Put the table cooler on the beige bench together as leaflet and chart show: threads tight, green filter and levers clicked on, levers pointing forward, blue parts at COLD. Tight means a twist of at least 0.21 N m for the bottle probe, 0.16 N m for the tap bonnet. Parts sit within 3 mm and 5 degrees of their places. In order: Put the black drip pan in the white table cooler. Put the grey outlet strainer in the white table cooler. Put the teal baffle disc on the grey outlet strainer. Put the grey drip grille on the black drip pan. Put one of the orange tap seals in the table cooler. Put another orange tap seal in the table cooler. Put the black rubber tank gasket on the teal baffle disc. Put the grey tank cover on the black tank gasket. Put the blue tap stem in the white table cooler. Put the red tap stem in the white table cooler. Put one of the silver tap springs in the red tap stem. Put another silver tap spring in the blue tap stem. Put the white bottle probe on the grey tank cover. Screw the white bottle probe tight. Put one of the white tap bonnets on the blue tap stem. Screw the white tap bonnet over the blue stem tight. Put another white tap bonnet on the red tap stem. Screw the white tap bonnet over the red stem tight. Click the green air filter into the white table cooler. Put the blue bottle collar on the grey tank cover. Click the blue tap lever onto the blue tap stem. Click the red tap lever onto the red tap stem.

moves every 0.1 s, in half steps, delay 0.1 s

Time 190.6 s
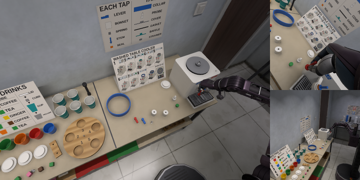C558 R603683360500600501433500575000t514530604i514546606m506538553r492536547l482535543e678646312

hold
hold
hold
hold
R541484526
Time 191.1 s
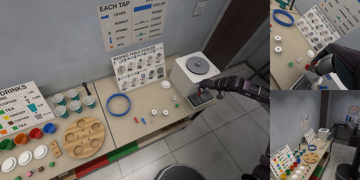C558 R604683360500600500433500575000t514530604i514546606m506538553r492536547l482535543e678647312

R583470553500498500500
R607464567
R607466567500498500500e522510491
R603466566e508504496
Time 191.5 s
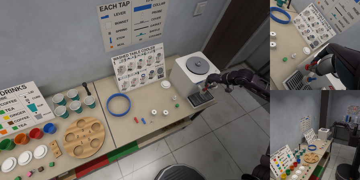C558 R614680368500600500433500574000t514530604i514546606m506538553r492536547l482535543e683650310

R603470566501498498500e498504503
R605488567503498500500e490512513
R600512564503498502500e489518514
R570558543503498502500e507534508
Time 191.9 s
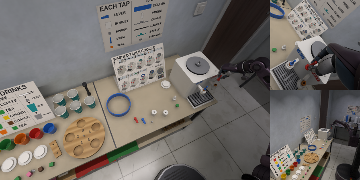C558 R636674382499600500432500573000t514530604i514546606m506538553r492536547l482535543e683651311

R534594521505498504500e528548499
R509598504
R501576498
R498540496
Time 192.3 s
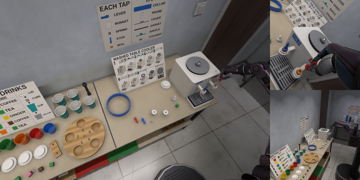C558 R648689390497600502431496572000t514530604i514546606m506538553r492536547l482535543e686659311

R498514496
hold
hold
R497506498505500496500
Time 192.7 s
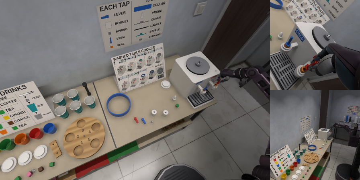C558 R648694390497600502431496572000t514530604i514546606m506538553r492536547l482535543e688661311

R497512498509500494500
R495512496
R497510498
R498510499
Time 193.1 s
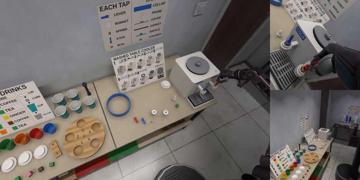C558 R648696390499600506431495572000t514530604i514546606m506538553r492536547l482535543e689662310

R500510497
R498512496501500498500
R498512496
hold
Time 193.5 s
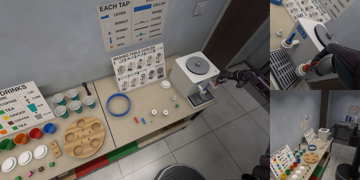C558 R648699390499600507431495572000t514530604i514546606m506538553r492536547l482535543e690663310

Rt500508498i501489496
hold
hold
hold
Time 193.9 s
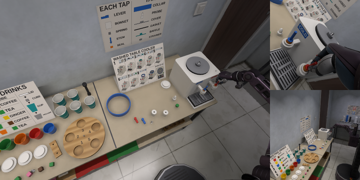C558 R648700390500600507431495572000t513530605i514545606m506538553r492536547l482535543e690663310

hold
Rt501505498i501495498
Rt500501500i500499500
Rt500498500i500502500
Rt500496500i500504500
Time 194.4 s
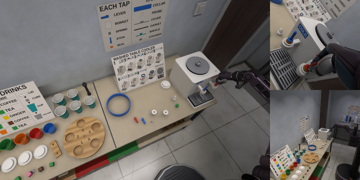C558 R648700390500600507431495572000t513529605i514546606m506538553r492536547l482535543e690663310

R498500499t500491499i499511499m500499502r500500501l500500501
Rt500491499i498516499m500499505r500500503l500498502
Rt500497500i499509498m500498506r500499503l500499502
Rt500501500i500502499m500500504r500498505l501499504
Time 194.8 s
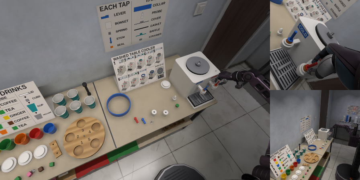C558 R648700390500600507431495572012t513521604i513554606m506537555r492536548l482534544e690663310

Rm500501503r500499504
Ri500498500m500500502l500500503
Rm500500502r500500502
Rl500500501
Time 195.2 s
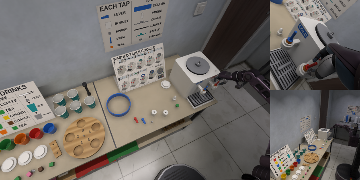C558 R648700390500600507431495572012t513522604i513556605m506537560r492534553l482534548e690663310

Rm499500502r500500502l501499502
R500496497t500497500i500503500
R500478497m500500501
R500454497
R498422499
